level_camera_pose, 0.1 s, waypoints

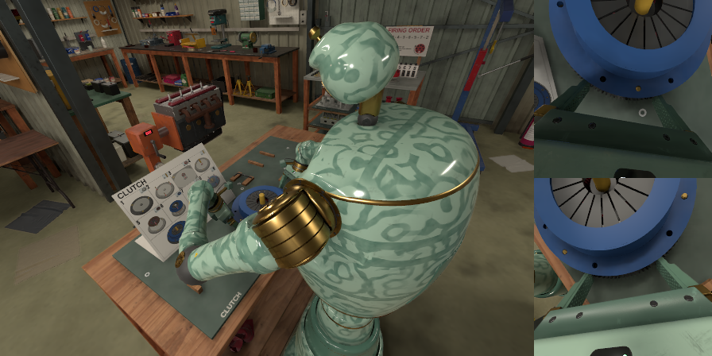R 44 703 826, -40 89 -24, -52 0 86, 110. L -177 704 693, 41 88 24, 51 -1 -86, 110. Base. Camera 750, -4 59 80, 100 7 0
R511676457460589476448500586110 L456676423541588524551499414110 B500500500

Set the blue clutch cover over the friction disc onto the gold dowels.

R510674456457586473448501585110 L457675424544586526551500414110 B500500499
